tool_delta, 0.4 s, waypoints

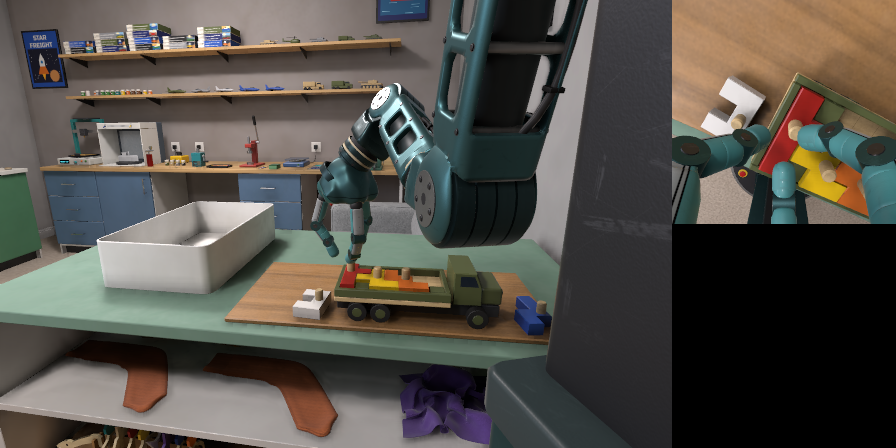R 15 217 634, -3 100 8, 98 4 -20, 25, tips 0 -21 153, 18 10 152, -18 11 152. Base. Camera 329, 0 26 97, 100 1 0

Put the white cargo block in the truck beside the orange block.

R456475504524525513503t500498500i501501500m499501500 B500500500
